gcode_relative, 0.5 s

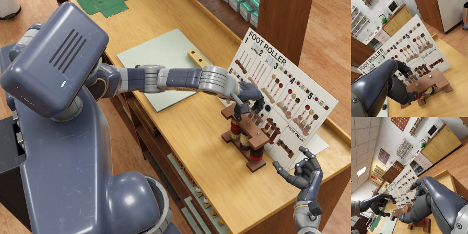R 521 -120 1072, -10 100 0, 100 10 0, 50, tips 15 3 124, 15 91 125, 6 44 75, -10 40 66, -21 39 60. L 509 82 1054, 1 0 -100, -99 -13 -1, 47, tips 15 -16 124, 23 -78 125, 6 -78 125, -10 -40 66, -21 -39 59. Base. Camera 90 -535 1972, 18 60 -78, 91 -40 -10

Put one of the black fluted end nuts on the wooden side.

T1 G91 G1 X-2.4 Y33.1 Z-31.1 A0.1 B0.0 C0.5 S49.7
T2 G91 G1 X0.4 Y85.1 Z-17.6 A0.0 B0.6 C-1.3 S28.9
T2 M100 (thumb) 1.0 -16.3 -2.1
T2 M100 (index) 0.0 7.8 -1.0
T2 M100 (middle) 0.0 8.1 -1.2
T2 M100 (ring) 0.0 0.5 -2.3
T2 M100 (little) -0.4 -0.2 -1.4
